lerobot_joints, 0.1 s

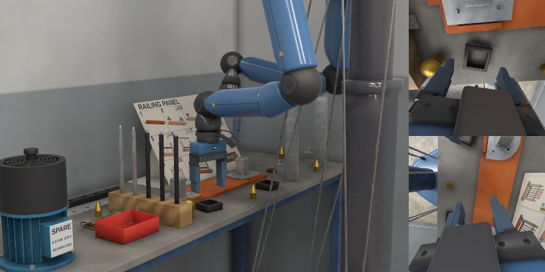R joints -29 -7 111 17 -101 -75, 333 0 177, -9 28 -95, 95 30 1, 49. L joints -10 -26 109 0 -83 -5, 267 182 70, 0 0 -100, -26 -97 0, 80. Torso joints 765. Base. Camera -696 1489 483, 59 -79 -17, -80 -60 -1
{"right_j1.pos": -29.3, "right_j2.pos": -6.5, "right_j3.pos": 111.4, "right_j4.pos": 17.2, "right_j5.pos": -100.5, "right_j6.pos": -74.6, "right_grip.pos": 52, "left_j1.pos": -10.1, "left_j2.pos": -25.5, "left_j3.pos": 109.1, "left_j4.pos": 0.1, "left_j5.pos": -83.5, "left_j6.pos": -5.0, "left_grip.pos": 85, "t1.pos": 764.8, "forward.pos": 0.0, "left.pos": 0.0, "turn_left.pos": 0.0}

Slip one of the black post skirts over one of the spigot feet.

{"right_j1.pos": -29.2, "right_j2.pos": -6.5, "right_j3.pos": 111.3, "right_j4.pos": 17.2, "right_j5.pos": -100.5, "right_j6.pos": -74.6, "right_grip.pos": 52, "left_j1.pos": -10.1, "left_j2.pos": -24.5, "left_j3.pos": 104.2, "left_j4.pos": 0.1, "left_j5.pos": -79.5, "left_j6.pos": -5.0, "left_grip.pos": 85, "t1.pos": 764.8, "forward.pos": -0.2, "left.pos": 0.0, "turn_left.pos": 0.0}
